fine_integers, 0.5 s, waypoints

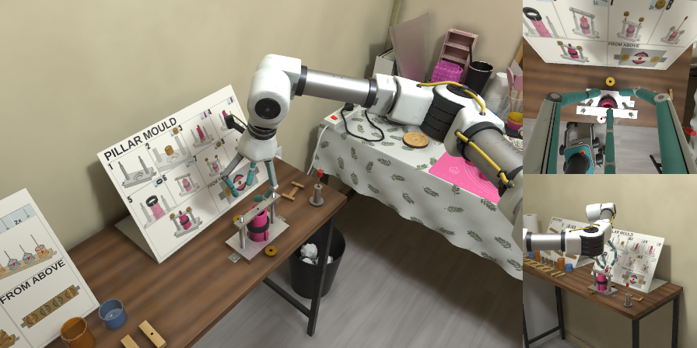R 617 -385 145, 22 -7 -97, -65 -76 -9, 42, tips 0 -27 199, 24 14 200, -24 14 199. Base. Camera 279 223 798, 34 -68 -65, -90 -45 0
61725,-38465,14518,-29127,10872,-3592,4185,0,-2730,19941,2358,1371,19959,-2377,1364,19937,0,0,0

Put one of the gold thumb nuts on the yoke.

64962,-39602,9766,-31499,-2237,-576,4206,0,-2747,19943,2395,1417,19951,-2368,1371,19910,-1,7,0
